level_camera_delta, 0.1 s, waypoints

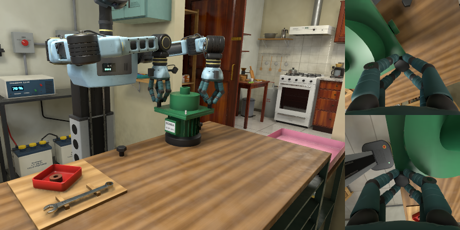R -49 190 992, 0 100 0, 63 0 -78, 7, tips 19 -14 131, 19 9 133, -19 11 132, -19 -12 133. L 164 190 994, 0 100 0, 98 0 21, 6, tips 20 7 132, 19 -15 132, -19 -11 132, -19 11 131. Base. Camera 1253, 1 25 97, 100 -3 0

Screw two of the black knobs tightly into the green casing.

R500502500500609500493t500516492i500475486m500475487r500525486 L500501501500608500495t499496498i500504498m500508498r500497499 B500500500
